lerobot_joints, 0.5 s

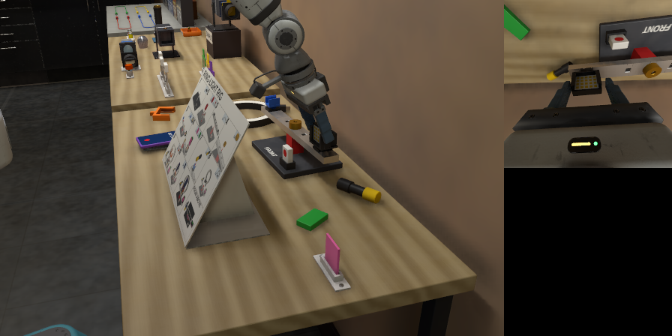R joints 18 57 82 9 19 -16, 740 -203 837, 37 -6 -93, 17 98 0, 66. Torso joints 543. Base. Camera 150 -961 1220, 44 78 -44, 87 -50 -2
{"j1.pos": 17.6, "j2.pos": 56.9, "j3.pos": 82.3, "j4.pos": 9.1, "j5.pos": 19.3, "j6.pos": -15.6, "grip.pos": 60, "t1.pos": 542.7, "forward.pos": 0.0, "left.pos": 0.0, "turn_left.pos": 0.0}

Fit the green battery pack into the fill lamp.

{"j1.pos": 20.3, "j2.pos": 50.4, "j3.pos": 87.0, "j4.pos": 18.8, "j5.pos": 23.5, "j6.pos": -12.9, "grip.pos": 52, "t1.pos": 542.7, "forward.pos": 0.1, "left.pos": 0.0, "turn_left.pos": 0.0}
